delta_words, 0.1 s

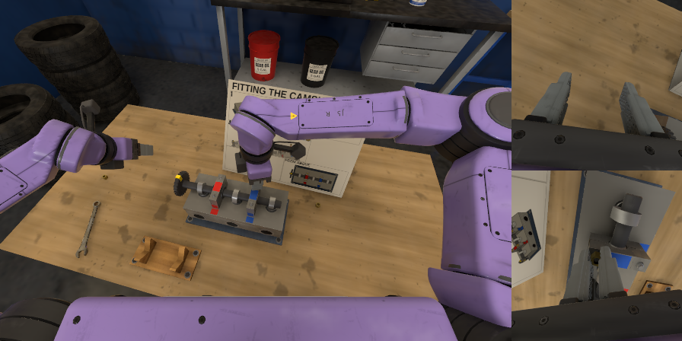R 2 457 270, 0 100 0, 17 0 -99, 12. L -330 434 360, 0 79 62, 100 0 0, 61. Base. Head 0 56. Camera 610, 0 83 56, 100 0 0

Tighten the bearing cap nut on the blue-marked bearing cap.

R right 1 away 1 cw 22 close 12 L right 1 tipaway 0 B500500500
